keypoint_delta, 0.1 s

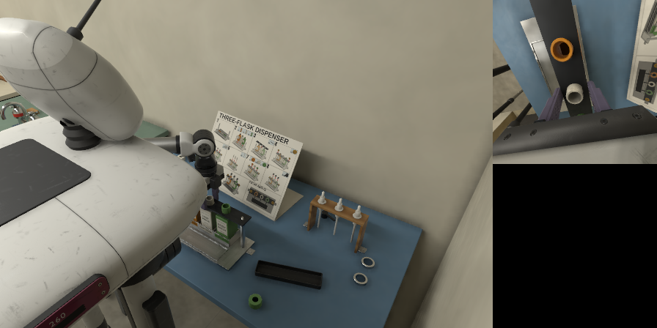R -130 715 847, 1 100 0, 59 0 81, 47. Base. Camera 852, -1 56 83, 100 1 0

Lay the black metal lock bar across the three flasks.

R500506500493500491506500509 B500500500
